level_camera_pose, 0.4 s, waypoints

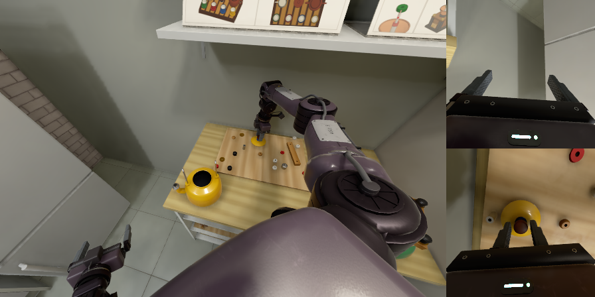R 211 596 627, 0 100 0, 13 0 -99, 37. L -382 564 109, -43 47 77, -89 -9 -44, 110. Base. Head -35 48. Camera 649, 0 74 67, 100 0 0
R553649407500600500513500401037 L405641277457547577411491456110 B500500500 E500500

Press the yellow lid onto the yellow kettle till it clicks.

R553649407500600500585500448037 E501500
